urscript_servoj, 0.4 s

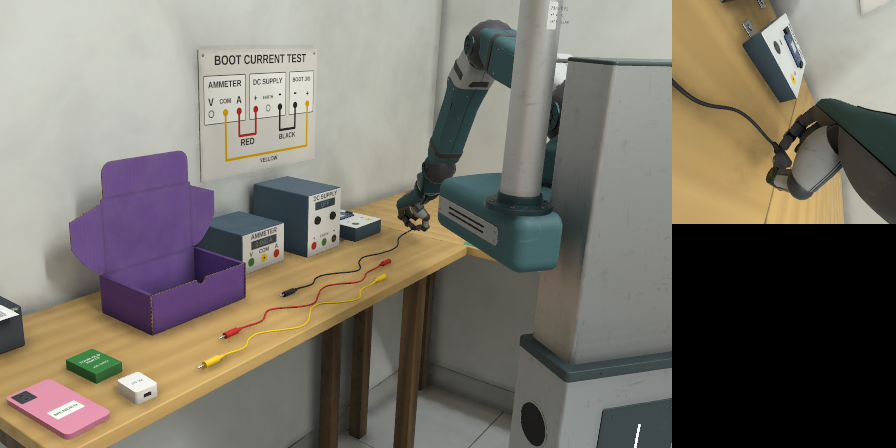R joints 4 68 82 -14 -36, 732 -49 32, 18 -36 -91, 91 41 2, 2, tips 18 31 107, 19 54 108, 6 43 68. Torso joints 739. Base. Camera -821 677 544, 91 -29 -28, -30 -95 3
servoj([0.0612, 1.1861, 1.4327, -0.2449, -0.6240])
rq_move(249)
set_thumb([0.018, 0.031, 0.107])
set_index([0.019, 0.054, 0.108])
set_middle([0.006, 0.043, 0.068])
set_torso([0.739])
set_base([0.000, 0.000, 0.0000])

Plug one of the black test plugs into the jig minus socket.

servoj([0.0506, 1.1514, 1.4735, -0.3078, -0.3918])
rq_move(253)
set_thumb([0.018, 0.032, 0.105])
set_index([0.019, 0.051, 0.107])
set_middle([0.006, 0.043, 0.069])
set_base([0.000, 0.000, -0.0001])
